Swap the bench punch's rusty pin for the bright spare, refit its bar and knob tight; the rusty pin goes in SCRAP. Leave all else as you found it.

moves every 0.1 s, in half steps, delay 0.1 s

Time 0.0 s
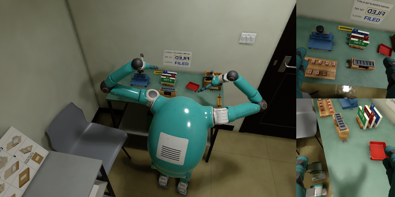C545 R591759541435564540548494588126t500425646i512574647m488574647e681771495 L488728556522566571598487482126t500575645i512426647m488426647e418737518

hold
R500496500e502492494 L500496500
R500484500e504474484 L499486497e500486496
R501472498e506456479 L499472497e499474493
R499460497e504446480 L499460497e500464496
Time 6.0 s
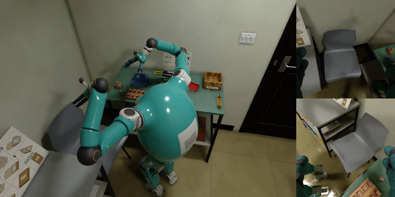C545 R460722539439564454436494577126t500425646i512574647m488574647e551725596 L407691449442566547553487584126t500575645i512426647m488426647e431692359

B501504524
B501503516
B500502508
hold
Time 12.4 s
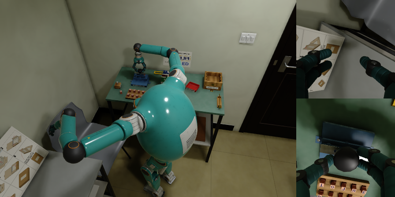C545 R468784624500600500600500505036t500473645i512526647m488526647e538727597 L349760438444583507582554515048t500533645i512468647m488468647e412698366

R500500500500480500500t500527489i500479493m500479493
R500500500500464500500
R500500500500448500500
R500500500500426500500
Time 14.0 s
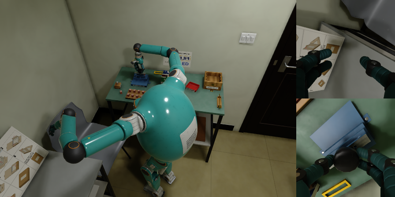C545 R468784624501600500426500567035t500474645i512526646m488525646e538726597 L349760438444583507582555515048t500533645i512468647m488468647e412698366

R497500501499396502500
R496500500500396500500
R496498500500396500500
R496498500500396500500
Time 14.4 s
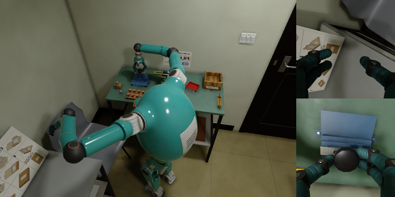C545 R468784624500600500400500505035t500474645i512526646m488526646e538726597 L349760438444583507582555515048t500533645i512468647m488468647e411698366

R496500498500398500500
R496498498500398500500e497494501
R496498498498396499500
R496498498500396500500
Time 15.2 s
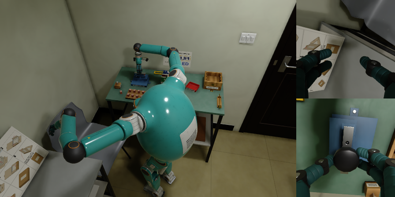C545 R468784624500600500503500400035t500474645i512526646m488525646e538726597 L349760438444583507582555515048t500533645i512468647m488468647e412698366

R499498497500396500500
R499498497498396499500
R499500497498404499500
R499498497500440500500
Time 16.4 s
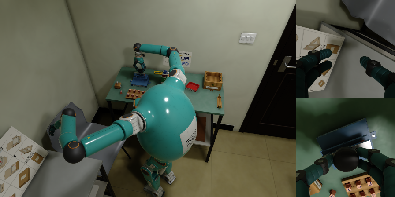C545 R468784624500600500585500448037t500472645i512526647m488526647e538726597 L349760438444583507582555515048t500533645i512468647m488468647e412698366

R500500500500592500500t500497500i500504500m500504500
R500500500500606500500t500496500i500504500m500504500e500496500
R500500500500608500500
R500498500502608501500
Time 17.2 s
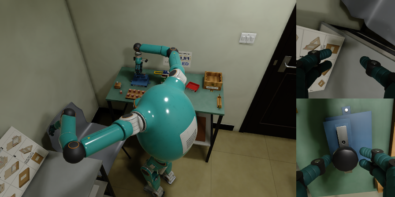C545 R468784624500600500461500408048t500467645i512532647m488531647e538726597 L349760438444583507582554515048t500533645i512468647m488468647e411698366

R499498502500608500500
R499498502502608501500
R500502500500608500500 L500500500
R501500498500608500500e500496500
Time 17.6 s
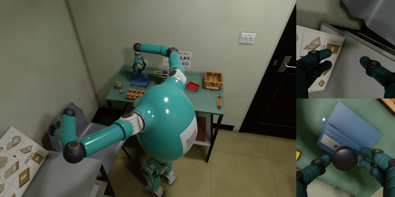C545 R468784624500600500410500456048t500467645i512532647m488531647e538726597 L349760438444583507582555515048t500533645i512468647m488468647e412698366

R500500500500608500500
R500498500500608500500
R500502500500608500500
R500500500502608501500
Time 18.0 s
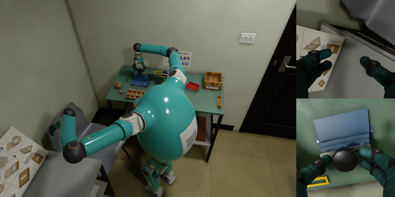C545 R468784624500600500411500545048t500467645i512532647m488532647e538726597 L349760438444583507582555515048t500533645i512468647m488468647e412698366

R500500500502608501500
R502500501500608500500e500496500
R500500500500608500500
R500498500500608500500
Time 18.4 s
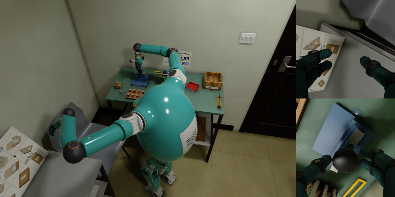C545 R468784624500600500471500596048t500467645i512532647m488532647e538727597 L349760438444583507582555515048t500533645i512468647m488468647e412698366

R500502500500608500500
R500500500502608501500
R500500500502608501500e502496501
R500500500499608502500
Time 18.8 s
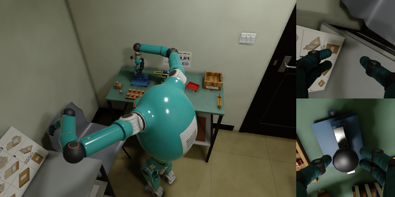C545 R468784624500600500550500587048t500467645i512532647m488532647e538727597 L349760438444583507582554515048t500533645i512468647m488468647e412698366

R500500500499608502500
R500500500500608500500
R500500500500600500500
R500500500500562500500
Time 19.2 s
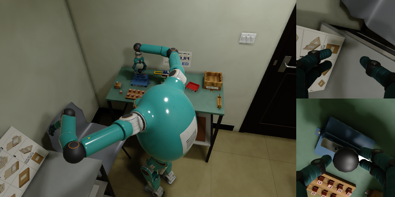C545 R468784624500600500597500523048t500467645i512532647m488532647e538727597 L349760438444583507582555515048t500533645i512468647m488468647e412698366

R500500500500522500500
hold
hold
R501500498500498500500t500504500i500496500m500496500
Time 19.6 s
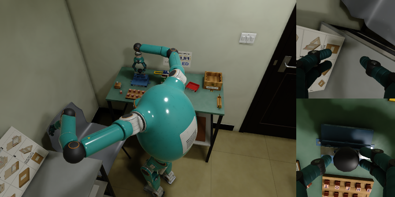C545 R468784624500600500600500495048t500467645i512532647m488532647e538728597 L349760438444583507582555515048t500533645i512468647m488468647e412698366

R501500498500496500500t500505500i500495500m500495500
R502500501500494500500t500505500i500495500m500495500
R502500501500492500500t500505500i500495500m500495500
R500500500500486500500t500500501i500495500m500495500
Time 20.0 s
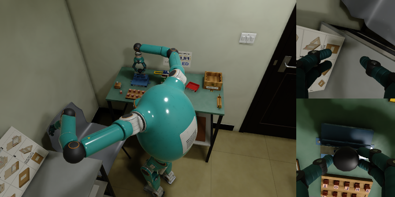C545 R468784624500600500600500498040t500471645i512528647m488528647e538728597 L349760438444583507582555515048t500533645i512468647m488468647e412698366

R500500500501474498500t500501500i500499500m500499500
R500500500501442498500t500511497i500493498m500493498
R500500500500410500500t500522492i500485495m500486495e500492500
R500500500500396500500t500528489i500479493m500480493
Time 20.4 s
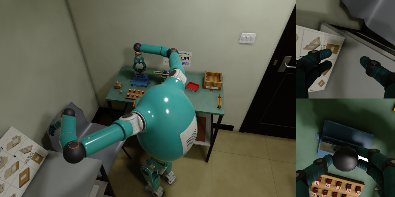C545 R468784624500600500597500522038t500471646i512526647m488526647e538728597 L349760438444583507582555515048t500533645i512468647m488468647e412698366

R500500500500392500500
R500500500498392499500t500527489i500479493m500480493
R500500500498392499500
R500500500500392500500
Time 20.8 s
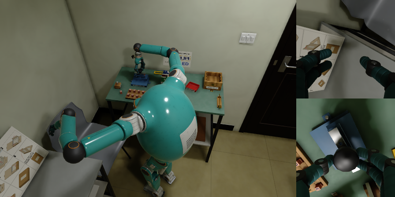C545 R468784624500600500560500580035t500473645i512525646m488525646e538727597 L349760438444583507582554515048t500533645i512468647m488468647e412698366

R500500500500392500500e502492501
R499500502500392500500
R499500502498392499500
R500500500498392499500
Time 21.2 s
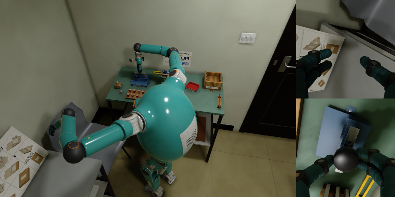C545 R468784624500600500474500596035t500473645i512525646m488525646e538726597 L349760438444583507582554515048t500533645i512468647m488468647e412698366

R498500499500392500500
R498500499500392500500
R498500499498392499500
R498500499498392499500e498494499
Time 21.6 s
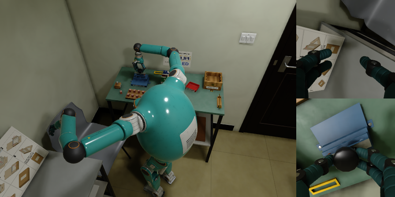C545 R468784624500600501412500547035t500473645i512525646m488525646e538726597 L349760438444583507582555515048t500533645i512468647m488468647e412698366

R498500499500390500500
R498500499500390500500
R498498499500392500500
R498498499501392498500
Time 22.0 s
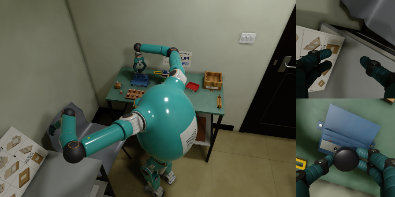C545 R468784624499600500405500468035t500473645i512525646m488525646e539726597 L349760438444583507582555515048t500533645i512468647m488468647e412698366

R499500497501392498500
R499500497500392500500
R499498497498392499500e497492501
R499498497501392498500
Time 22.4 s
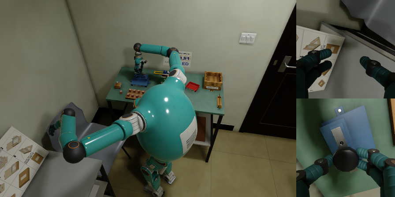C545 R468784624500600500449500414035t500473645i512525646m488525646e538726597 L349760438444583507582554515048t500533645i512468647m488468647e412698366

R501500498501392498500
R501498498500392500500
R501498498500392500500
R501500498500392500500
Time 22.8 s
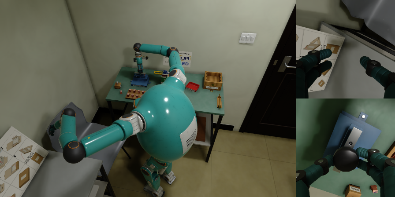C545 R468784624500600500537500407034t500473645i512525646m488525646e538725597 L349760438444583507582555515048t500533645i512468647m488468647e412698366

R501500498500400500500
R501498498500436500500
hold
hold
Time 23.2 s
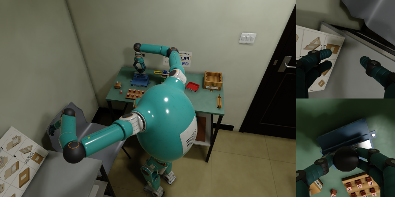C545 R468784624500600500587500451035t500473645i512525646m488525646e538726597 L349760438444583507582555515048t500533645i512468647m488468647e412698366

R500500500500500500500
hold
hold
R500500500500502500500t500520493i500484496m500485496
R501498498500506500500t500507498i500495499m500495499
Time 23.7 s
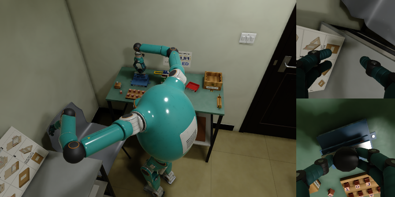C545 R468784624500600500588500452035t500473645i512525646m488525646e538726597 L349760438444583507582555515048t500533645i512468647m488468647e412698366

R501500498500516500500t500499500i500501500m500501500
R500500500500530500500t500498500i500502500m500502500e502492501
R500500500502560501500t500497500i500503500m500503500
R500500500502592501500t500497500i500504500m500504500
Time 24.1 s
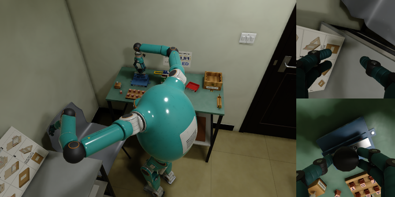C545 R468784624500600500581500442039t500471645i512527646m488526646e538725597 L349760438444583507582554515048t500533645i512468647m488468647e412698366

R502500501500606500500t500497500
R500500500500608500500m500503500
R500500500500608500500i500502500m500502500
R500500500500608500500e498496499
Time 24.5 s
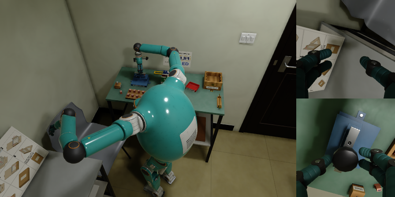C545 R468784624500600500511500401046t500468645i512531647m488530646e538726597 L349760438444583507582555515048t500533645i512468647m488468647e412698366

R500500500500608500500m500501500
R500498500502608501500m500501500
R500502500500608500500
R500500500500608500500
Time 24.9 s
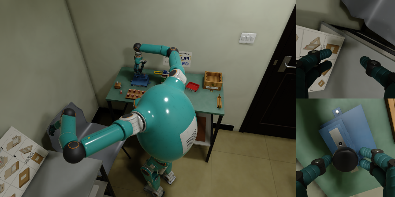C545 R468784624500600500435500424047t500467645i512532647m488531646e538725597 L349760438444583507582554515048t500533645i512468647m488468647e412698366

R500500500500608500500
R500500500502608501500e502496501
R500500500502608501500
R500500500500608500500
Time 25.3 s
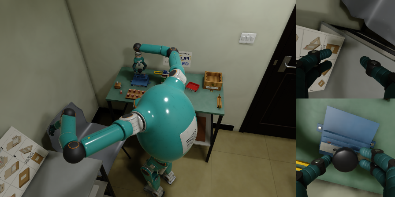C545 R468784624500600500400500495047t500467645i512532647m488532646e538726597 L349760438444583507582554515048t500533645i512468647m488468647e412698366

R500500500499608502500
R500500500500608500500
R502500501500608500500e500496500
R500500500500608500500
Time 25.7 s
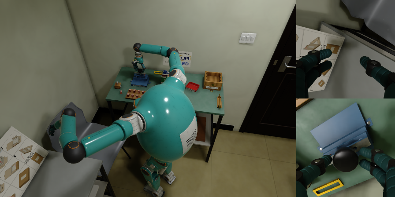C545 R468784624500600500428500570047t500467645i512532647m488532646e538727597 L349760438444583507582555515048t500533645i512468647m488468647e412698366

R500498500502608501500
R500502500500606500500
R500500500500606500500
R500500500500608500500
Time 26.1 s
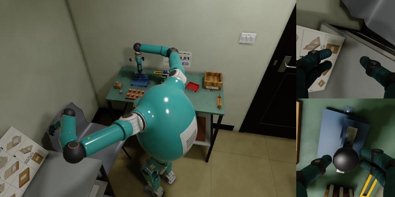C545 R468784624500600500491500600047t500467645i512532647m488532646e538727597 L349760438444583507582554515048t500533645i512468647m488468647e412698366

R500500500502608501500e502496501
R500500500502608501500
R500498500500608500500
R500500500500608500500
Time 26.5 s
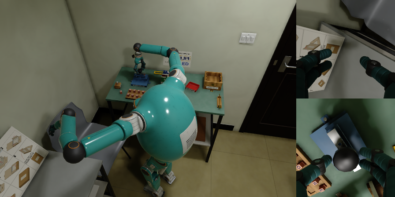C545 R468784624500600500573500568047t500467645i512532647m488532646e538727597 L349760438444583507582555515048t500533645i512468647m488468647e412698366

R500500500500608500500
R500500500500600500500e503496499
R500500500500564500500
hold
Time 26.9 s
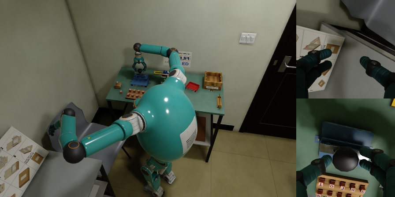C545 R468784624500600500600500500047t500467645i512532647m488532646e538727597 L349760438444583507582555515048t500533645i512468647m488468647e412698366

hold
hold
R500502500500498500500t500504500i500496500m500496500
R501502503500496500500i500495500m500495500
R501502503500494500500t500504500i500495500
